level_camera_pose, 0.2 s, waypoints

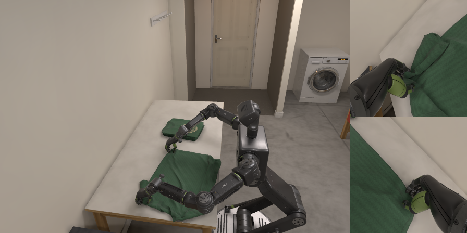R -101 1185 1539, -1 100 0, -99 -1 10, 21, tips 15 31 124, 21 66 125, 4 67 125, -12 68 122, -28 70 109. L -257 1184 1042, 0 100 0, 90 0 -44, 23, tips 15 -30 123, 21 -68 125, 4 -68 125, -13 -68 122, -27 -70 109. Base. Camera 1201, -3 49 87, 100 6 0
R475796635499600500401499510021t500500500i500500500m500500500r500500500l500500500 L436796510500600500590500456023t500500500i500500500m500500500r500500500l500500500 B500500500

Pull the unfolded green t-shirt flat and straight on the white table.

R475797635500600500401500510032t500491501i500504501m500502500r500501500l500501500 L436797510500600500590500456032t500509501i500499500m500499500r500499500l500499500
